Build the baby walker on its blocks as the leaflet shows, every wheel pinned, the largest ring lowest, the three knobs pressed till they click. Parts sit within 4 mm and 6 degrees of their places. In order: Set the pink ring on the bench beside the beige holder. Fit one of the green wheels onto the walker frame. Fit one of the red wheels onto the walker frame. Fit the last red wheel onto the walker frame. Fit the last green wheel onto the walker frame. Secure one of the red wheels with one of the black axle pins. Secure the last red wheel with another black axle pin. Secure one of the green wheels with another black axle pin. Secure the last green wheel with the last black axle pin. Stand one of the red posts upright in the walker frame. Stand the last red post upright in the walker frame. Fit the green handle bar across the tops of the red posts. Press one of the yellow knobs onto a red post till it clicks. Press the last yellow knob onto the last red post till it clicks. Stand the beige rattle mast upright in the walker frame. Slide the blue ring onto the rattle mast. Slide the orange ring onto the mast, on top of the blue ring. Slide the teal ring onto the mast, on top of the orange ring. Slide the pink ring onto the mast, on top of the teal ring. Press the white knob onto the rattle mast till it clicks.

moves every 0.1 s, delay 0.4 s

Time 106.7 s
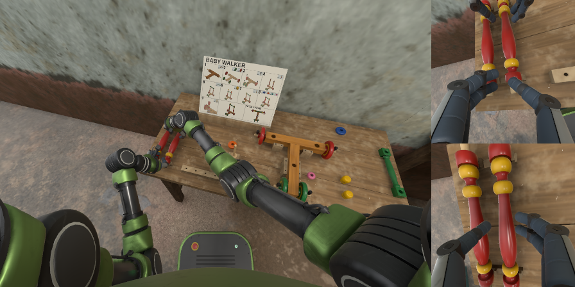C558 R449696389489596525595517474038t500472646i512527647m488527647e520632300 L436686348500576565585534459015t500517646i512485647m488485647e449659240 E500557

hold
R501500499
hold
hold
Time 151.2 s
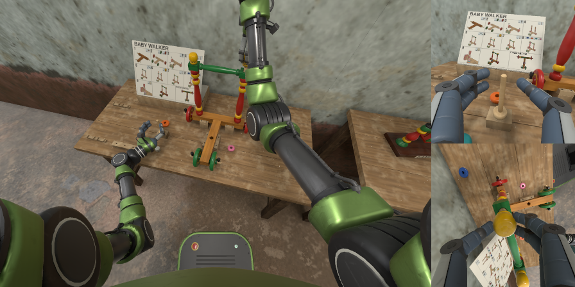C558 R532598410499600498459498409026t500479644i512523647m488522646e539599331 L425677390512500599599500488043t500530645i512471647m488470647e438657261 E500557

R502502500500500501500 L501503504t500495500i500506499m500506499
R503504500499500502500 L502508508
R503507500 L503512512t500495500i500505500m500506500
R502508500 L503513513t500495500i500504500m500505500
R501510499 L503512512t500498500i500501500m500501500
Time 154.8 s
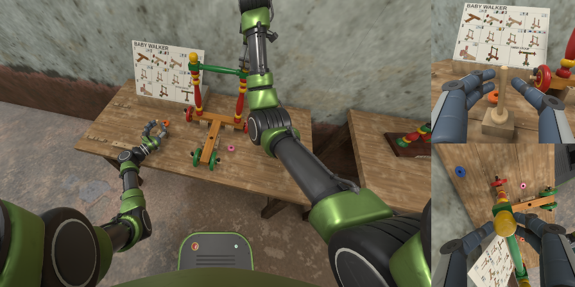C558 R533605410498600497459497409026t500479644i512523647m488522647e540603329 L426684397512500599599500488025t500522646i512480646m488480647e436655269 E500557

Rt500498500i500502500m500502500 L501500500t500494500i500505500m500505500
R501498499t500497500i500503500m500503500 L501499500t500495500i500505500m500505500
Rt500497500i500504500m500504500 Lt500494500i500505500m500505500
R501498499t500494500i500504499m500505499 Lt500499500i500505500m500505500
R501492498t500495501m500503500 Lt500496498i500502499m500503499
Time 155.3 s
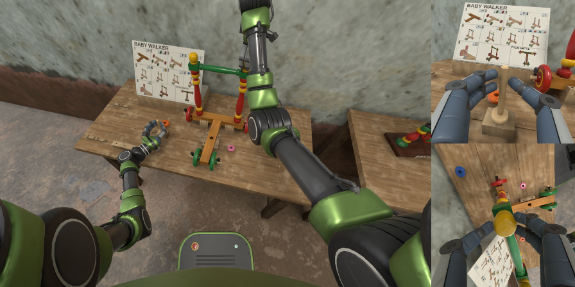C558 R533605410498600497459497409031t500477644i512525647m488524647e540603329 L426685397512500599599500488014t500515646i512485646m488485647e435655270 E500557

R502486498i500501500 Lt500491496i500505497m500506497
R504484496 Lt500486494i500508496m500509496
R508488494t500499500 L500498499t500487494i500509496m500510496
R514495490 L501492499i500510496
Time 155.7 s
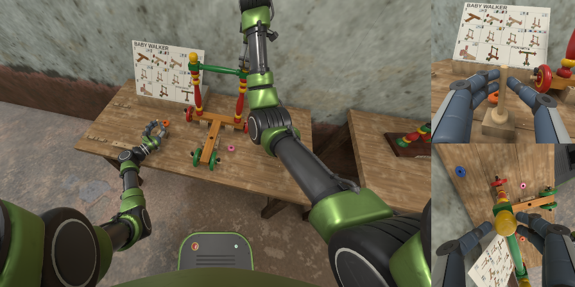C558 R533604410497600497459497409040t500472645i512529646m488529647e540602330 L426685397512500599599500488009t500514646i512488647m488488647e435655270 E500557

R520503487500501500500 L501484499
R528513482 L501479499m500511495
R535522478500502500500 L501477498500501500500
R540530476500502500500 L502479498500502500500
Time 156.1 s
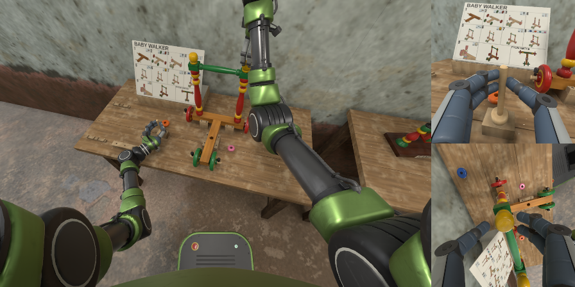C558 R535600409497600498459497409042t500470645i512529647m488529647e541601330 L426684397512500599599500488007t500511645i512487646m488488647e436655270 E500557

R542536477501503500500 L505481496500504500500
R543540479 L512483493500507501500
R543543483500503500500 L518484489499508501500
R541546487500503500500 L521485488499509501500
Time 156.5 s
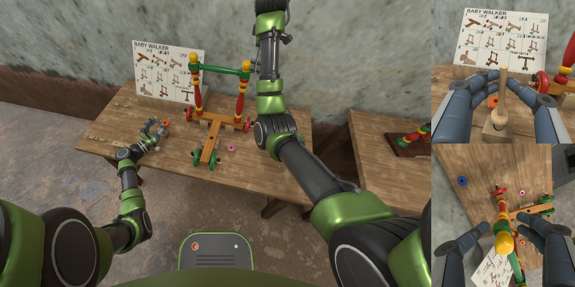C558 R546606402497600498457497410042t500470645i512529647m488529647e548611326 L426677397513500599599500487007t500511645i512487646m488488646e436655268 E500557

R539548491500503500500 L519486489499508501500
R538550496500503500500 L512490493
R537550500500503500500 L506495496
R536551503500503500500
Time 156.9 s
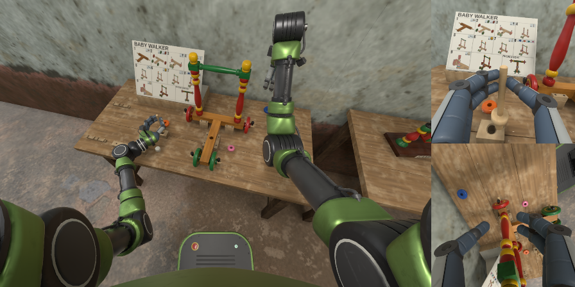C558 R561622396497600499454498411042t500470645i512529647m488529647e556624318 L431671394522502598598501478007t500511645i512487646m488488646e437656266 E500557

R535552503501504500500
R535552503501504500500
R535551501501504500500
R536550500501504500500
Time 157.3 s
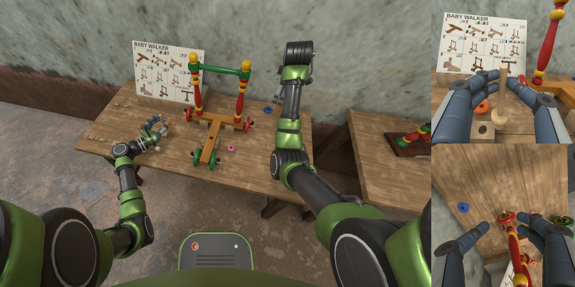C558 R574640396497600498451497413042t500470645i512529647m488529647e562633310 L434669392526502596596502474007t500511645i512487646m488488646e438656265 E500557

R536549499501504500500
R535546497501504500500
R532540496501503500500
R526532496501503500500
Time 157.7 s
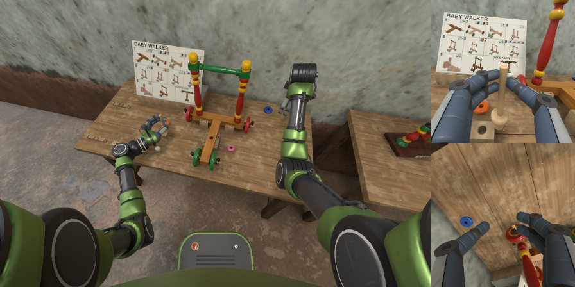C558 R587659397497600499447498415042t500470645i512529647m488529647e567637304 L434669392526502596596501474007t500511645i512487646m488488646e438656265 E500557

R519522496
R512512497
hold
hold
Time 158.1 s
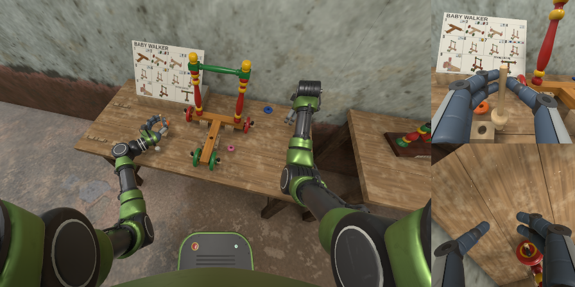C558 R598674396496600500443498418042t500470645i512529647m488529647e571640300 L434669392526502596596502474007t500511645i512487646m488488646e438656265 E500557

hold
hold
hold
R499499499
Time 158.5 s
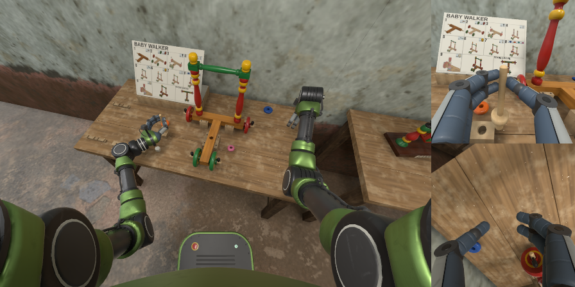C558 R602677396496600500442498418042t500470645i512529647m488529647e572640299 L434669393526502596596502474007t500511645i512487646m488488646e438656265 E500557

R498499500 L499499499
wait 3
B501500501
B507497508
R500499499 B519492522
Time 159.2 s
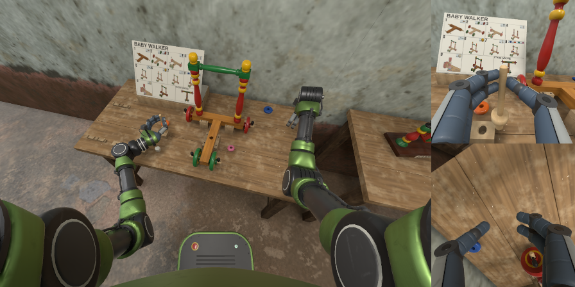C558 R601677396496600500442498418042t500470645i512529647m488529647e572640300 L434669393526502596596502474007t500511645i512487646m488488646e438656265 E500557

B532487538
B541484548
B546482553
B546483553
B540485548
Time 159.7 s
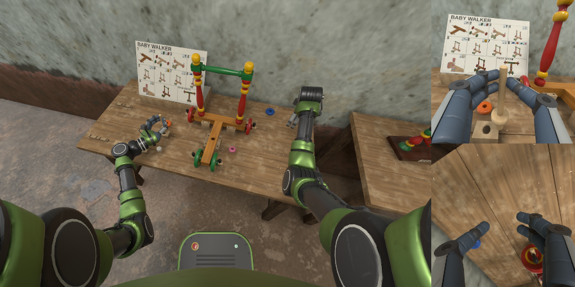C557 R601676398496600501442499418042t500470645i512529647m488529647e572640306 L435668394526502596596501474007t500511645i512487646m488488646e438656269 E500557

B530488537
B518493522
Lt500489496i500511496
L499498497500500500500
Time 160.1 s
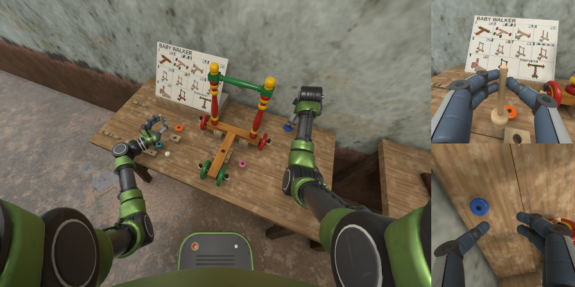C558 R601678396496600500442498418042t500470645i512529647m488529647e570640301 L434669392526503596596502474007t500511645i512487646m488488646e437656265 E500557

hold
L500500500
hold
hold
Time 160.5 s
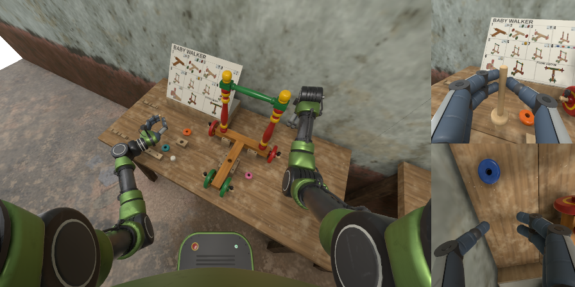C558 R601677395496600500442498418042t500470645i512529647m488529647e571640298 L434669391526502596596502474007t500512645i512488646m488488646e437656263 E500557

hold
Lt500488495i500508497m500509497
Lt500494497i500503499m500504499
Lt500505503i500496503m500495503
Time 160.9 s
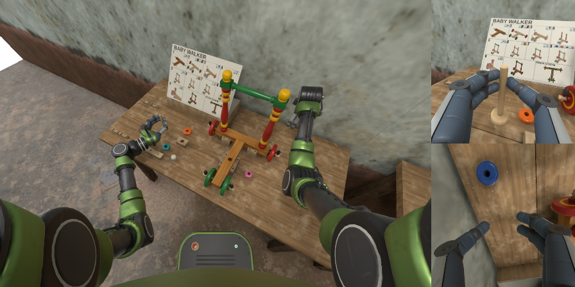C558 R601677396496600500442498418042t500470645i512529647m488529647e572640300 L434669393526503596596502474007t500512645i512488646m488488646e438656265 E500557

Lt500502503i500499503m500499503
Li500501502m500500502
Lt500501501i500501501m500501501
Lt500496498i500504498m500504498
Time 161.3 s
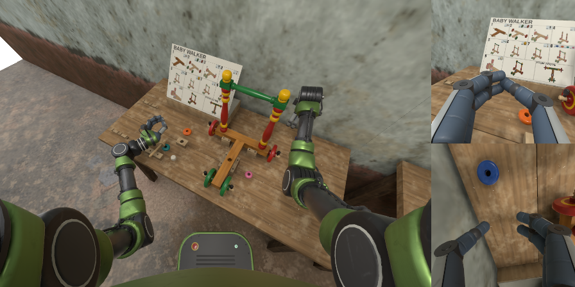C558 R601677396496600500442498418042t500470645i512529647m488529647e571640300 L434669393526502596596502474000t500503642i512495644m488495644e438656265 E500557

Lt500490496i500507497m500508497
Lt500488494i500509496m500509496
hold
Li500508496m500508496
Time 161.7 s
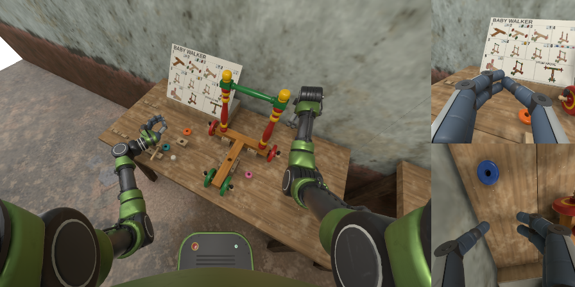C558 R601677396496600500442498418042t500470645i512529647m488529647e571640299 L434669393526503596596502474000t500506645i512494647m488494647e438656265 E500557

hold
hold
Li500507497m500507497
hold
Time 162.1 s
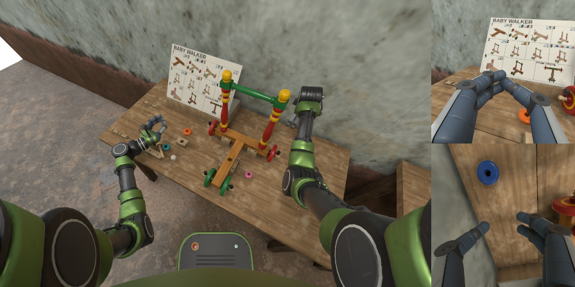C558 R601677396496600500442498418042t500470645i512529647m488529647e571640300 L434669393526503596596502474000t500502644i512496646m488496646e438656265 E500557

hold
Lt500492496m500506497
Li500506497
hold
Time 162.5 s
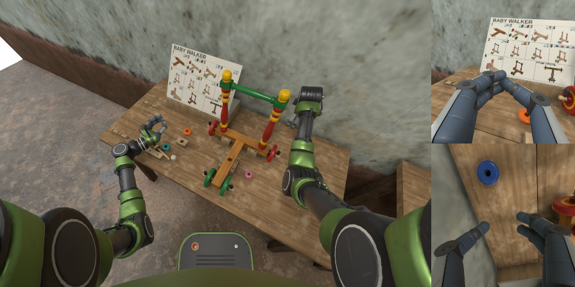C558 R601677396496600500442498418042t500470645i512529647m488529647e571640300 L434669393526503596596502474000t500502643i512496645m488496645e438656265 E500557

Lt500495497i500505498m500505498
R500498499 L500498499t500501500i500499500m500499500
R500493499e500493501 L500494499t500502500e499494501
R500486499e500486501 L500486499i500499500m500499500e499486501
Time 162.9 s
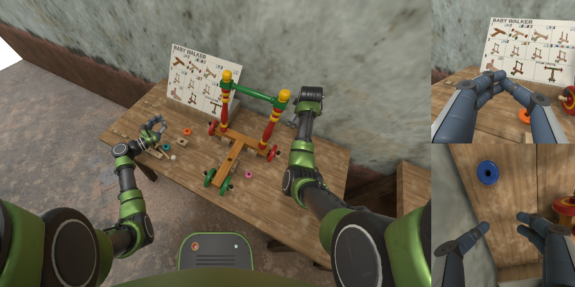C558 R601677396496600500442498418042t500470645i512529647m488529647e571640300 L434669393526503596596502474000t500502643i512496645m488496646e438656265 E500557

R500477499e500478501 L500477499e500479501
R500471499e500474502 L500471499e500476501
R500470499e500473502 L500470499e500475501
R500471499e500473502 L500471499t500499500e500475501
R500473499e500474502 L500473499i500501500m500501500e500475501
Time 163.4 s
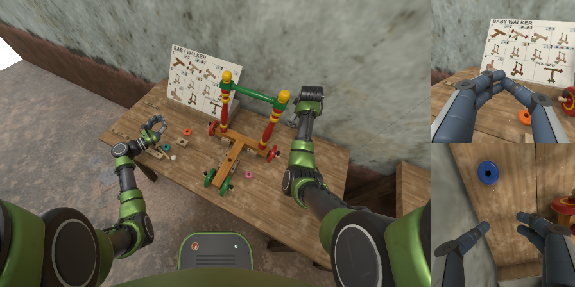C558 R601677396496600500442498418042t500470645i512529647m488529647e571639299 L434669393526503596596502474000t500505644i512495646m488495646e438655265 E500557

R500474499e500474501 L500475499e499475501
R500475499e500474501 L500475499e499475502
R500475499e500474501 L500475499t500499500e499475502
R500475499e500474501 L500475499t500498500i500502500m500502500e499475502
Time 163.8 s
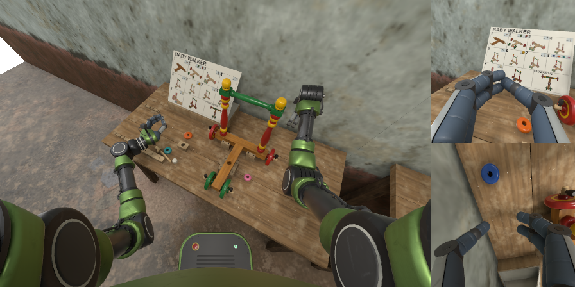C558 R601676396496600500442498418042t500470645i512529647m488529647e572639300 L434667393526503596596502474000t500504644i512495646m488495646e438655265 E500557

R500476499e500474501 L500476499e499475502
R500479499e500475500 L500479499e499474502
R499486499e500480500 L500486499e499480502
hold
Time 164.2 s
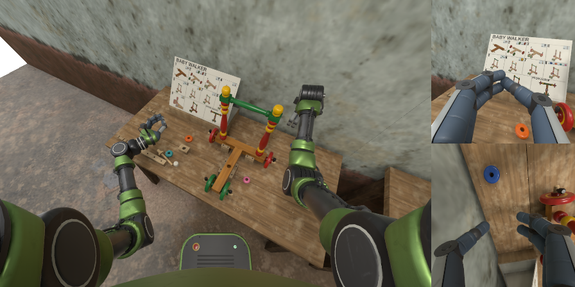C558 R601676396496600500442498418042t500470645i512529647m488529647e572639300 L434667393526503596596502474000t500504644i512495646m488495646e438655265 E500557

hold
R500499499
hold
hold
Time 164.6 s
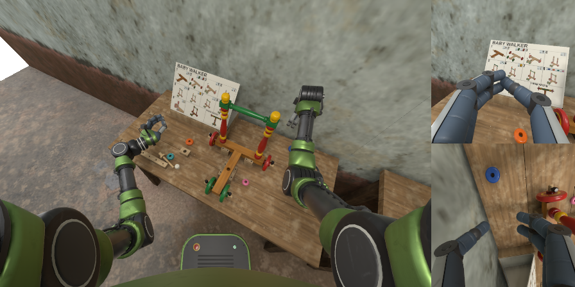C558 R601677396496600500442498418042t500470645i512529647m488529647e571640300 L434669393526502596596502474000t500504645i512495646m488495647e438656265 E500557

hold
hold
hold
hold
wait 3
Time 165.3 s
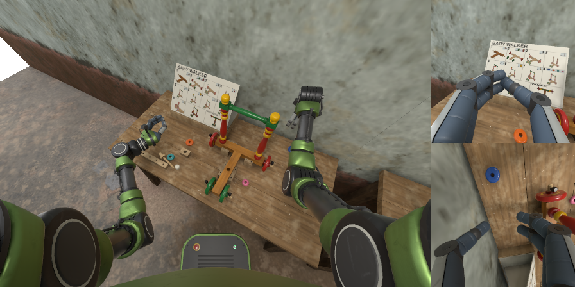C558 R601677396496600500442498418042t500470645i512529647m488529647e571640299 L434669393526503596596502474000t500504645i512495646m488495647e438656265 E500557

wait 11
L500507495500501504500
L501515490499503508500t500502500i500498500m500498500
L501524486498505513500t500512501i500489500m500489500
L502529483498506516500t500520501i500482500m500482500
L501531482498508519500t500520500i500481500m500481500
L502530482498509520500t500513500
L501527483497510521500
L501525484497511521500
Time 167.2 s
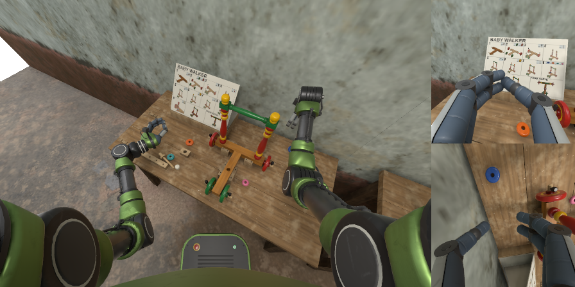C558 R601677396496600500442498418042t500470645i512529647m488529647e571640299 L435675389530507595595512470004t500511645i512490646m488490646e438656264 E500557

L500523484497511521500
L500521485497512520500
L500520485497513519500
L500518486496513519500
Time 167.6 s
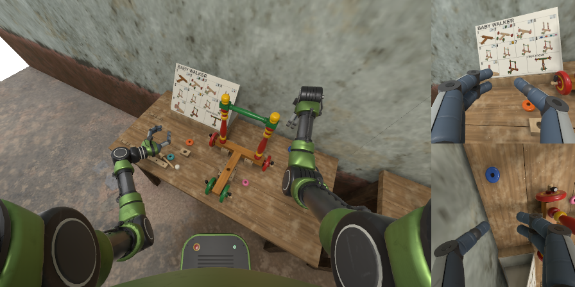C558 R601677396496600500442498418042t500470645i512529647m488529647e572640300 L436686383537517591585533459036t500527645i512474646m488474646e438657263 E500557

L500518487496514519500
L500517488496514519500
L500517489496514518500
L501516489495514518500
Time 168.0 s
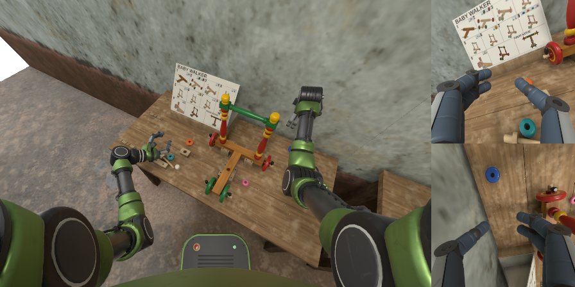C558 R601677396496600500442498418042t500470645i512529647m488529647e571640300 L436694378545530584567551446037t500527645i512474646m488474646e437656264 E500557

L501515489494515518500
L501514490494515518500
L501514490494515517500
L501514491494515517500
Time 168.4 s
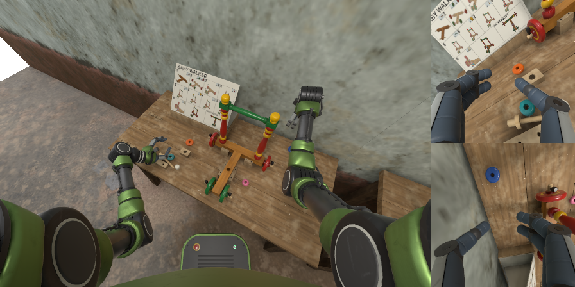C558 R601677396496600500442498418042t500470645i512529647m488529647e571640299 L436701374550545574544561434037t500527645i512474646m488474646e437656266 E500557

L502513492493515517500
L502513492493515517500
L503513492492515516500
L503513493492515516500
